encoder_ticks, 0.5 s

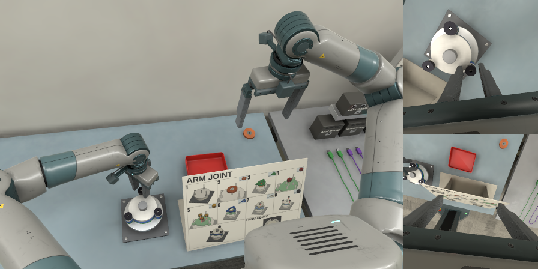R joints 101 39 -64 114 -67 115 -97, 487 -190 470, 0 0 -100, 0 -100 0, 128. L joints 82 37 -100 113 -101 79 -154, 534 155 111, 0 0 -100, 78 62 -1, 37. Torso joints 800. Base. Camera 59 170 1079, 54 -24 -80, -29 -95 9
3197,2487,1316,3349,1285,3357,943,128,2984,2467,913,3332,894,2947,297,37,800,0,0,2048

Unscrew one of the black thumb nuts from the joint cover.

3198,2486,1317,3348,1286,3358,943,128,2966,2470,939,3333,887,2968,771,0,799,0,0,2048
